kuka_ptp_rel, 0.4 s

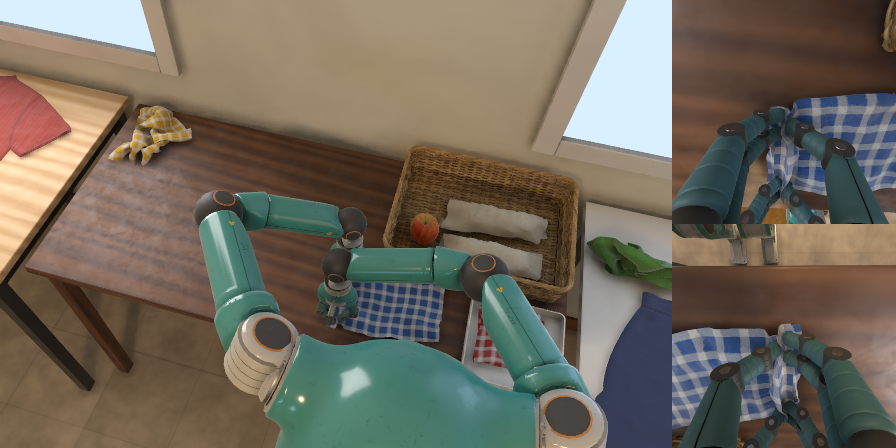R joints 95 -2 -89 72 81 -74 3, 329 186 782, 0 0 -100, -4 100 0, 0, tips 0 -11 146, 12 6 147, -12 4 147. L joints 82 57 -89 103 -100 66 -23, 438 188 781, 0 -1 -100, 1 -100 0, 0, tips 0 9 146, 12 -6 147, -12 -6 147. Torso joints 468. Base. Camera -289 40 2050, 56 14 -81, 26 -96 2

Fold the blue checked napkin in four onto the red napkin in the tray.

R: PTP_REL {A1 -0.11, A2 -0.20, A3 -0.07, A4 -0.42, A5 -0.05, A6 0.09, A7 -0.22}
R: GRIP(0.3)
R: SET_index({index_x 0.0, index_y 1.0, index_z 0.3})
L: PTP_REL {A1 -0.10, A2 0.02, A3 -0.01, A4 -0.14, A5 -0.04, A6 -0.10, A7 -0.16}
L: SET_thumb({thumb_x 0.0, thumb_y 1.1, thumb_z 0.2})
L: SET_index({index_x 0.0, index_y -1.4, index_z 0.4})
L: SET_middle({middle_x 0.0, middle_y -1.0, middle_z 0.4})
